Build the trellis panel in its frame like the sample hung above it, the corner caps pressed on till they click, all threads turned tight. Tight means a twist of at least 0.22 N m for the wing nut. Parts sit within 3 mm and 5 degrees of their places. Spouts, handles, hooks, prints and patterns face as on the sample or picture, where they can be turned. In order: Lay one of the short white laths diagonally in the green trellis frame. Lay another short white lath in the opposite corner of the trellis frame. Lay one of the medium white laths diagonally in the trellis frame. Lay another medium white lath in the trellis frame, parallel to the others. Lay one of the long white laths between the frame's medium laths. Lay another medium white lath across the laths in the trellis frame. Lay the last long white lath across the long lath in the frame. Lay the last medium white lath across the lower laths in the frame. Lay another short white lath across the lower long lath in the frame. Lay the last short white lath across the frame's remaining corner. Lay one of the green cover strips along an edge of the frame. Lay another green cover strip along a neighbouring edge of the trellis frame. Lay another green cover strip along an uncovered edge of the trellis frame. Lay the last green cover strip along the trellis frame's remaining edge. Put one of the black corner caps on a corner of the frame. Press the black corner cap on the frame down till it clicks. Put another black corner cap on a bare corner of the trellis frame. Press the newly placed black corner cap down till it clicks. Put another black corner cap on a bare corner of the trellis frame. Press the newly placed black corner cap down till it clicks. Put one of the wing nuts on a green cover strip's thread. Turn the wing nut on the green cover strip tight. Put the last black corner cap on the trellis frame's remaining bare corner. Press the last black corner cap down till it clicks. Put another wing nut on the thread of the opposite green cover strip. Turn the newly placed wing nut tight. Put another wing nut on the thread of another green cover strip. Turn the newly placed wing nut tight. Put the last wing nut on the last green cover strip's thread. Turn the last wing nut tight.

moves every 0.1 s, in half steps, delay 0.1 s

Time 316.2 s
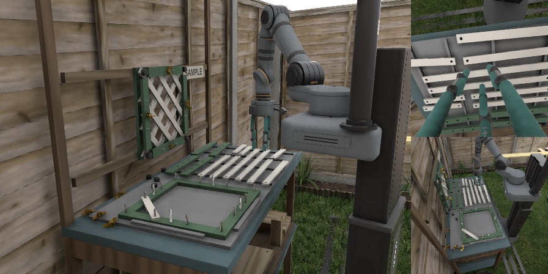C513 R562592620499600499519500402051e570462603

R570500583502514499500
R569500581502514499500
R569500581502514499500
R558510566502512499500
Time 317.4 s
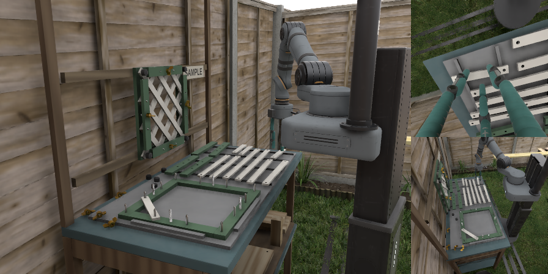C513 R587600649500600500502500400051e590475619

R498508501
R497516502
R498524504
R498528504
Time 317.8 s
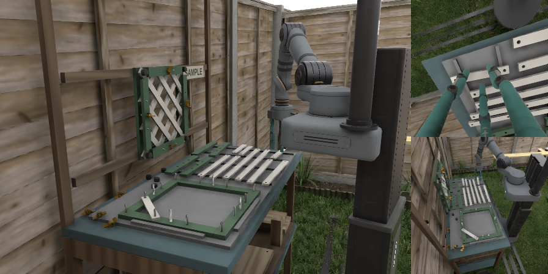C513 R587602649500600500502500400051e590476620

R498526501
R498518501501502502500
R500510500
R502502499500500500500
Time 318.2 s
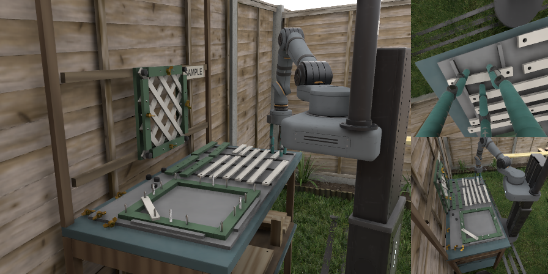C513 R586607649500600500502500400051e590481623

hold
R500500500500500500460
R500500500500500500460
R500500500500500500460
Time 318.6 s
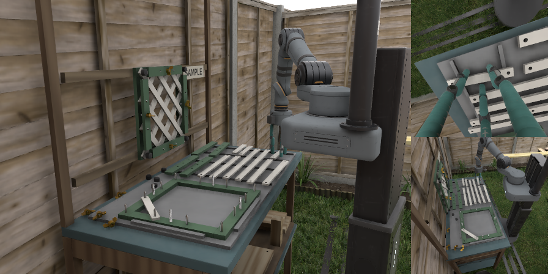C513 R587608649500600500502500400051e590481623

R500500500500500500460
R500500500500500500462
hold
hold
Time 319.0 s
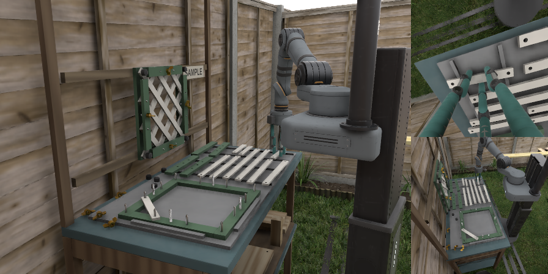C513 R587608649500600500502500400036e590481623

hold
hold
hold
R500488500
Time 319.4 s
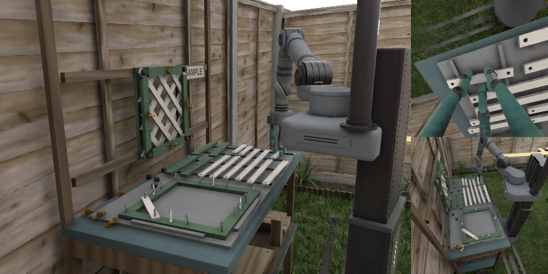C513 R587608649500600500502500400035e590481623

R499470498
R498444494500498500500
R494428485
R481432460500492500500
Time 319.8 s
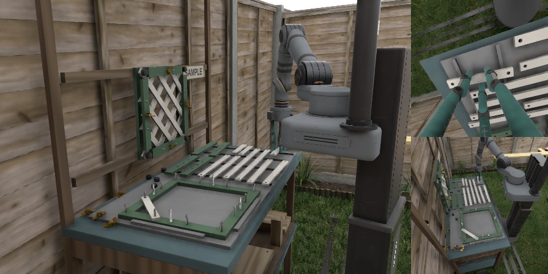C513 R586601649500600501502501400035e590475620

R466448433497486500500
R455472414497482500500
R451492405497480500500
R450500400500480500500
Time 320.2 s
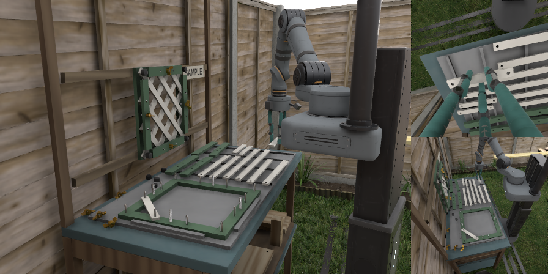C513 R580589636500600501511501401035e585463609

R453500405498482501500
R468500432497486500500
R481502460497490500500
R487502475498494501500
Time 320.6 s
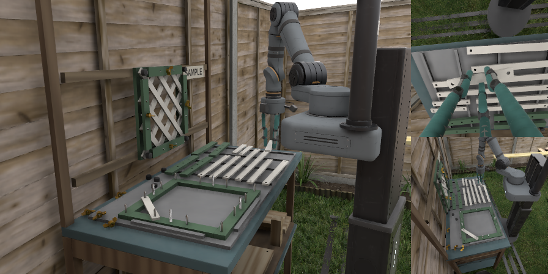C513 R571589617500600501525501403035e576458601

R487500475498496501500
R486498473500496500500
R486500473500494500500e493498487
R487500475500494500500e503500483
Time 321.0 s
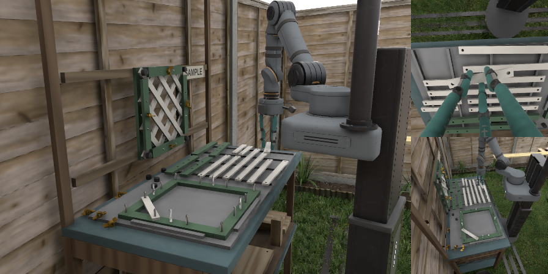C513 R568589611499600500528500404035e573458599

R483498463498492501500e502502472
R471496447498488501500e495498456
R462498431500486500500e483498446
R454498420500484500500e477500435
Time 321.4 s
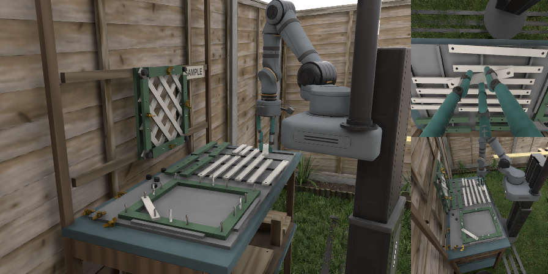C513 R563590602499600500535500406035e571458593

R447498413499482498500e473500428
R440496410497480500500e470502425
R435496411498478501500
R433498411500478500500e478508425
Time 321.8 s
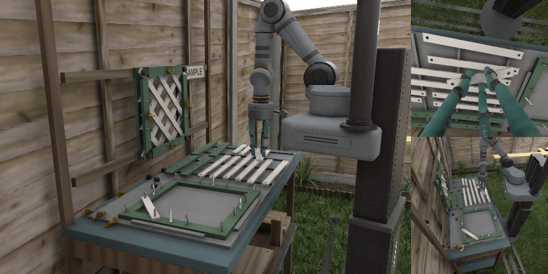C513 R552590583500600500547500412035e563458579

R431498412500480500500
R440496407498480501500
R445500401497480502500e489514431
R450502398498480501500e499514431
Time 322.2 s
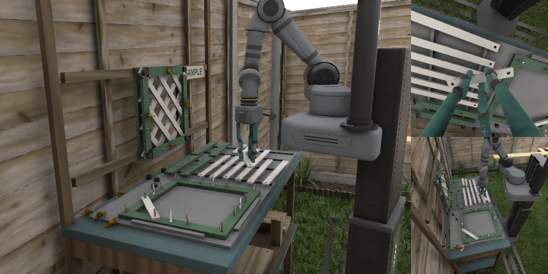C513 R539589564500600501561501420035e555459562

R464498393498480501500
R468498392498480501500
R468502395497480500500
R476514413497484500500
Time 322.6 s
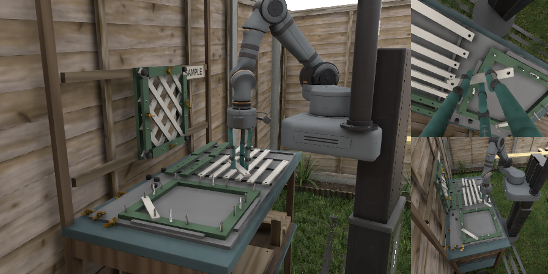C513 R530589541499600501572501430035e553461547

R485526439498488501500
R492530469
R496526491
R498516501
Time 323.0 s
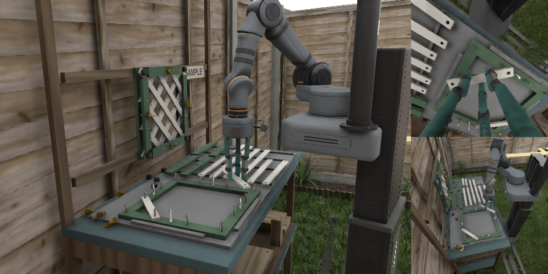C513 R526594527499600500578501437035e547466536

R500508503
hold
hold
R503506500500500497500
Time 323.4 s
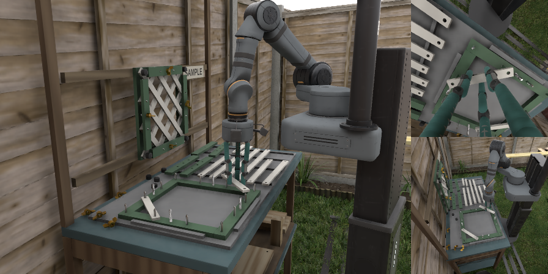C513 R526596527499600500578501437035e546467536

R506514501
R503518500
R502518499500498500500
R500522500
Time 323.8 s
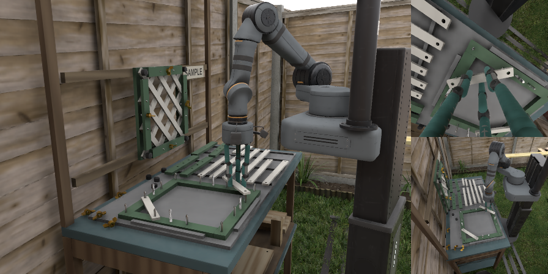C513 R527599527500600500578500437035e544469535

R500528500
R500528500
R500524500500500500513
hold
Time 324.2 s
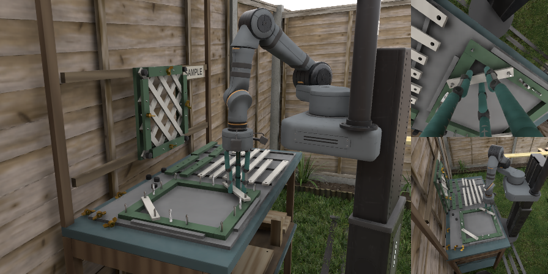C513 R527605527500600500578500438035e541474534

R500502500
R500500500
hold
hold
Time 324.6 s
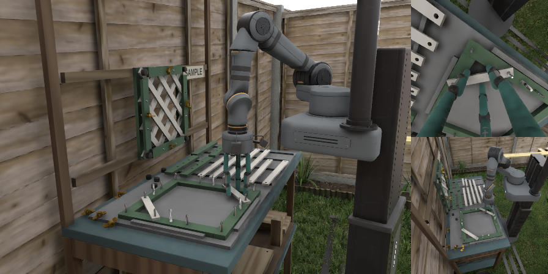C513 R527606527500600500578500438048e540475533

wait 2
R500488500
R499472506500502500500
R496456522500506500500
R493448542500512500500
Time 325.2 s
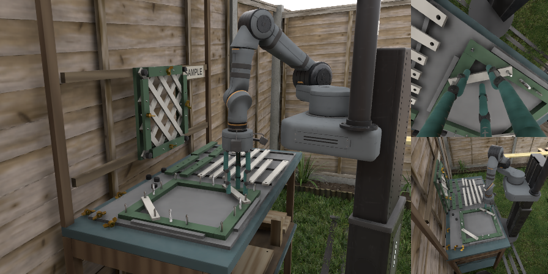C513 R527603527500600500578500437048e541473535

R487462571500520500500
R484484593500526500500
R481496603500528500500
R480500606501528502500
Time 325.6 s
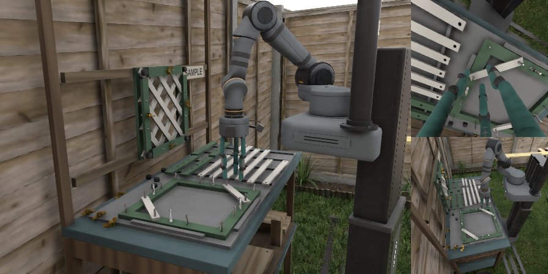C513 R524595541500600499568500427048e545466547

R480500606503528500500
R480500606503530500500
R480500606501530502500
R480500606501528502503
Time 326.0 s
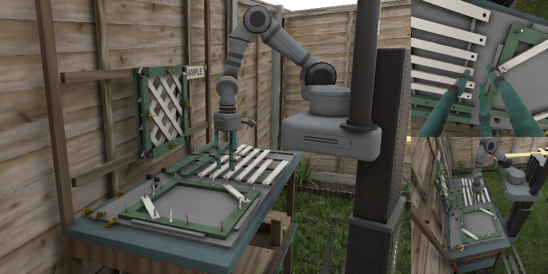C513 R520595564500600500551500414048e545468564

R482500605503528500500
R479500604503528500500
R479502604503528500500
R480502601501528502500
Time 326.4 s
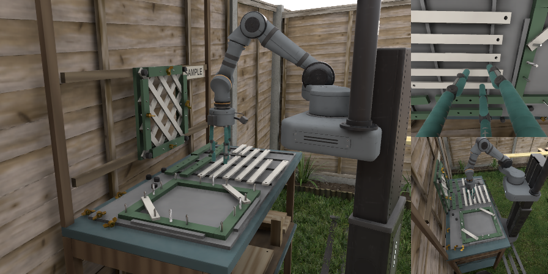C513 R516595588500600499531499405051e545471578

R484506591501526502500
R487512574503520500500
R491520541503512500500
R495524511
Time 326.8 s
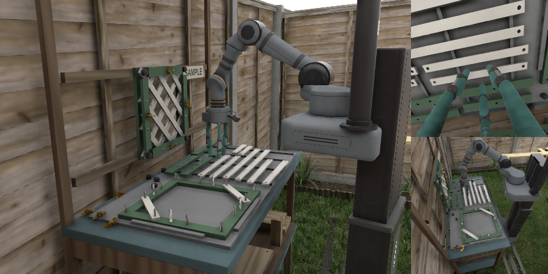C513 R512597608499600499512499401051e545477590

R499516498
R500506497
hold
hold
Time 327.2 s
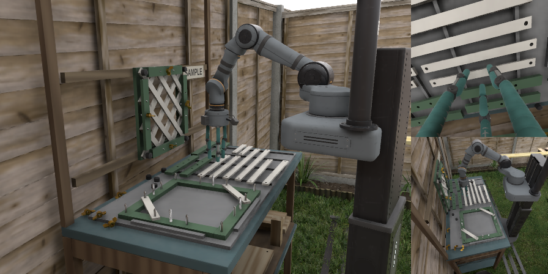C513 R512600609499600500510500401051e543479591

hold
R500506500
R500516500499498498500
R498526501
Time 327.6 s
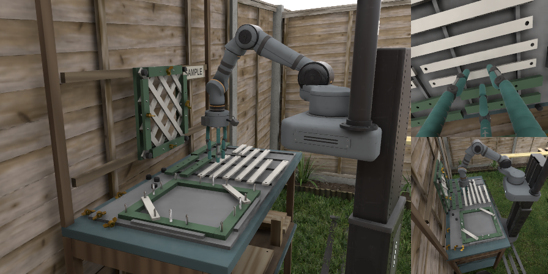C513 R512601609499600500510500401051e543480591

R497530500
R499526498502500499500
R500518500
R500510500
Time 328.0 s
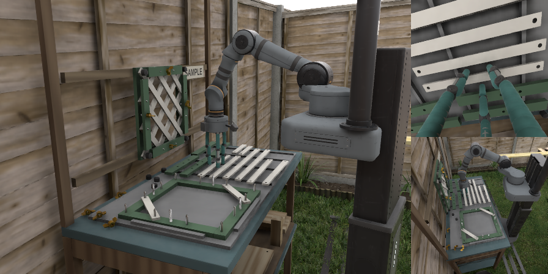C513 R512607609501600500511500401051e541484592

hold
hold
R500498500500500500460
R500500500500500500460
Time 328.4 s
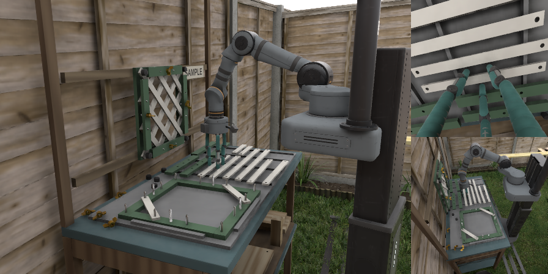C513 R512608609500600500511500401051e540485593

R500500500500500500460
R500500500500500500460
R500500500500500500463
hold
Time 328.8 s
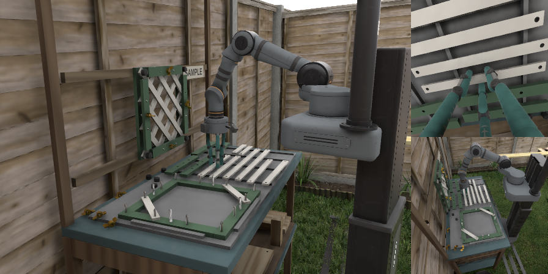C513 R512608609500600500511500401036e540485593

hold
hold
hold
hold
R500486500
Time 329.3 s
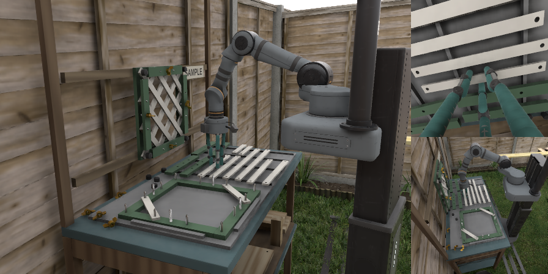C513 R512608609500600500511500401035e540485593

R500468500
R500444497
R499428491500498500500
R488426467499492498500e520452466
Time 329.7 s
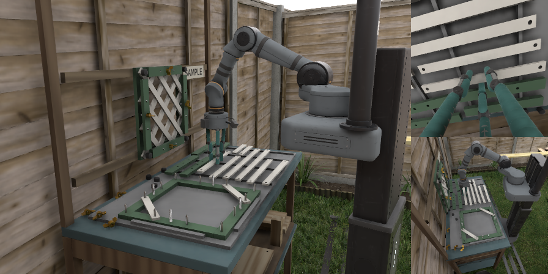C513 R511601609500600501511501401035e542480591

R479438441499486498500
R472462417500482500500
R465486401500480500500
R462498397499478498500
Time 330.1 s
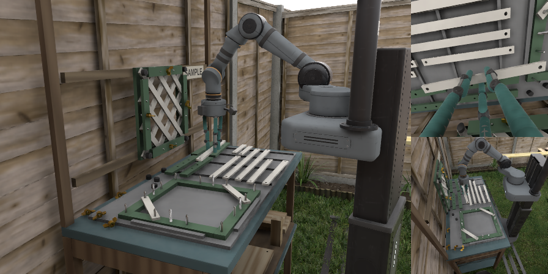C513 R508588597500600501520501402035e545470582

R464502395497476500500
R464502395498478501500
R464500395498478501500
R464500395500476500500
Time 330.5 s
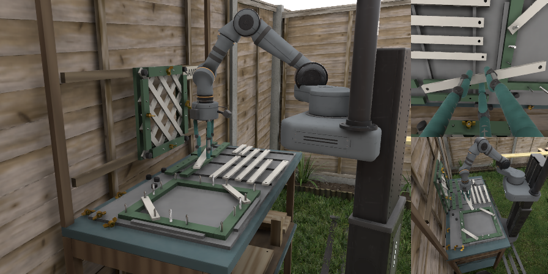C513 R499588574500600500537500407035e537469568

R462500397500476500500
R462500397498478501500
R465500397498478501500
R465500397500478500500e477514438
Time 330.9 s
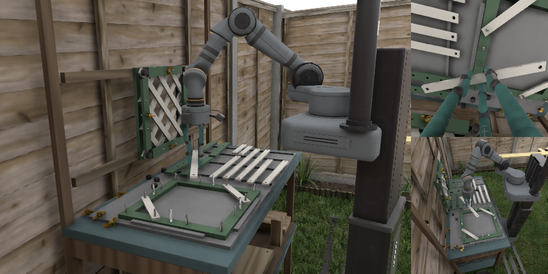C513 R491588551500600500553501415035e530469554

R465500397500478500500
R464500395498476501500
R462500397498476501500
R463500398498478501500
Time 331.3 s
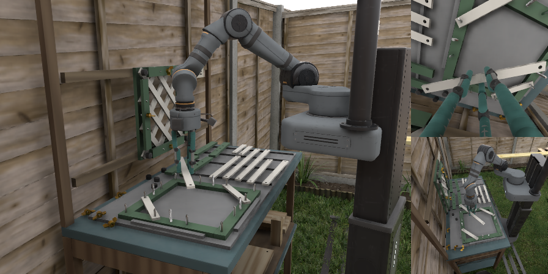C513 R483588528500600501567501426035e524473540

R468504405498480501500
R476522433498486501500
R487540465500492500500
R495540489
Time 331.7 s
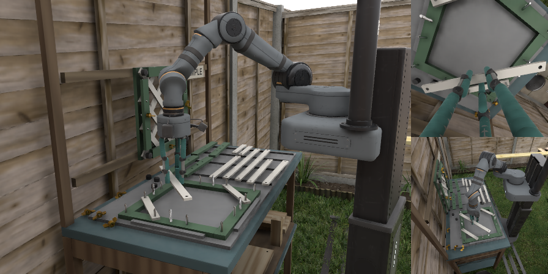C513 R477590509500600500577500436035e518477527

R499528498
R500514500
hold
hold
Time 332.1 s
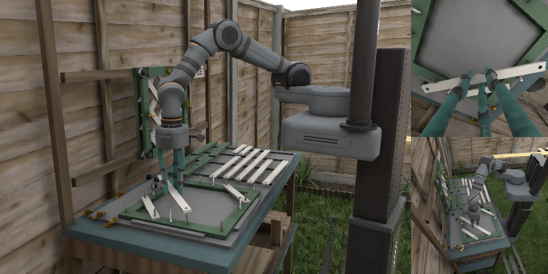C513 R476596507500600500578500437035e515482525

hold
R501508502501498502500
R503516500
R503518500
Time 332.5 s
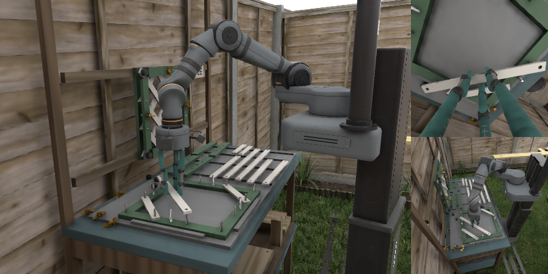C513 R476598507499600501578501438035e515482525

R500518500
R498524501
R500528500
R500528500498500501500
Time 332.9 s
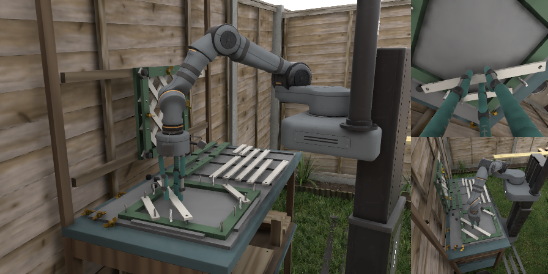C513 R476602507499600501578501438035e514485524

R500522500498500501513
R500512500
hold
R500500500
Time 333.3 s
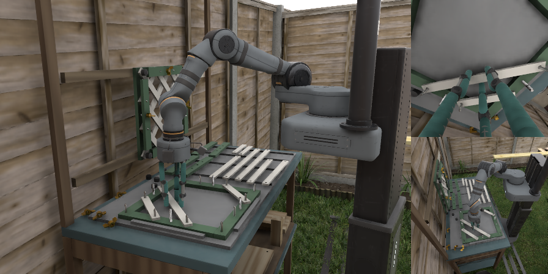C513 R476606507499600500578501438042e513488524

hold
hold
hold
hold
R500488500
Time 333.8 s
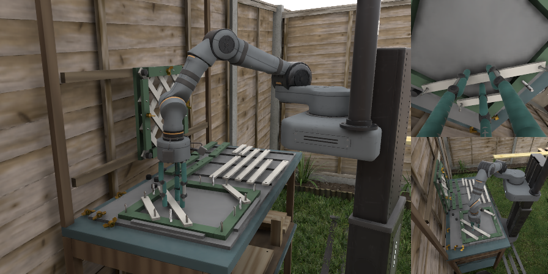C513 R476606507499600500578501438048e513488524

R501472502
R504450509500502500500
R511436522500504500500
R524444547500510500500
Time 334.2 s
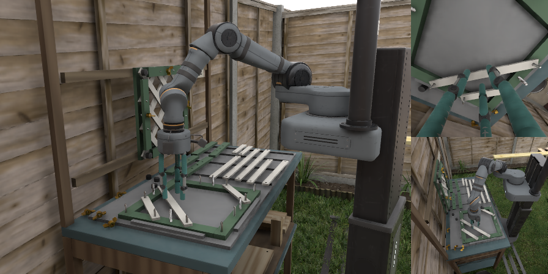C513 R477596509498600500577501436048e516481526

R536462573500518497500
R542482588500522497500
R544496591499522498500e536482563
R547502592499520498500e536486563
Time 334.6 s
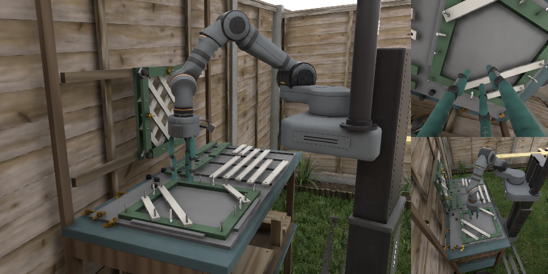C513 R485591525499600500568501427048e522474535

R547500595502522499500e532486558
R545500596502522499500e536488560
R544500594500522497500e535492561
R545500593499522498500e529492560
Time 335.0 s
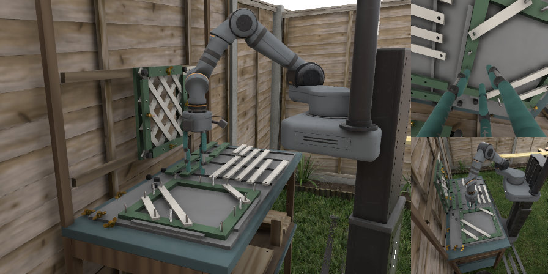C513 R494591546499600500555501417048e531471549

R548502594500522500500
R544500594502522499500
R544500594502522499503
R547502595502522499503
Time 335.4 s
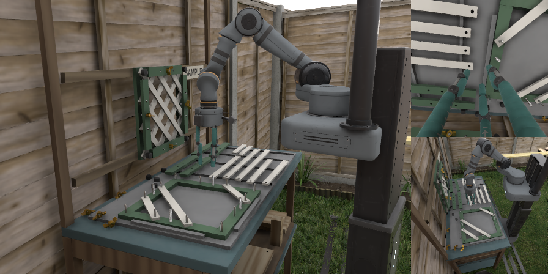C513 R505591566499600500540500409048e538469562

R547500595502522499500
R544500594500522500500
R545500593500522500500
R545500593502522499500
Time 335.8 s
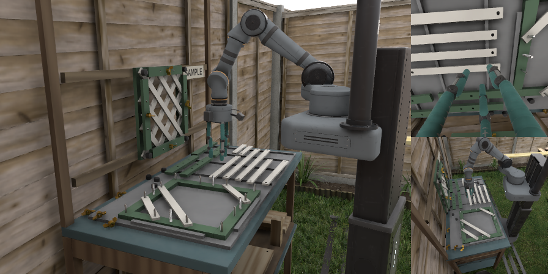C513 R515592587499600499524500403051e546469576

R542504588502520499500
R529522560502514499500
R516538533502508499500
R504538512
